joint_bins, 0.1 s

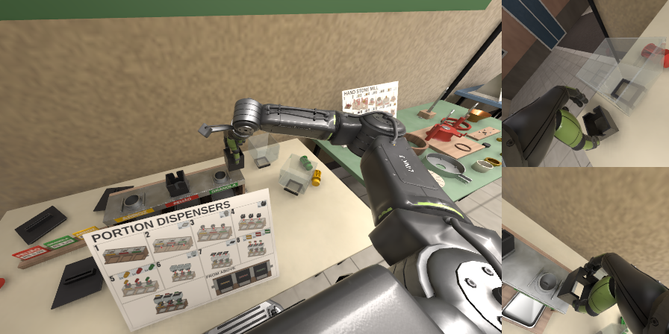R joints 88 41 -84 105 56 -79 66, 543 -137 228, 0 0 -100, 100 1 0, 51, tips 15 12 125, 24 77 125, 6 77 126, -10 42 56, -22 42 51. L joints 73 113 -102 105 47 -51 85, 238 673 96, -1 0 -100, -35 -94 0, 70, tips 15 -5 124, 24 -89 126, 7 -90 125, -10 -40 66, -21 -39 59. Torso joints 404. Base. Head -21 45. Camera 97 -28 616, 66 -26 -70, -37 -93 0

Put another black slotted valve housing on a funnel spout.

127 118 128 126 125 123 136 95 128 128 128 128 128 128 128 128 128 128 128 128 128 128 128 128 128 128 128 128 128 128 187 128 128 128 128 128 128 128 128 128 128 128 128 128 128 128 128 128 128 128 128 128
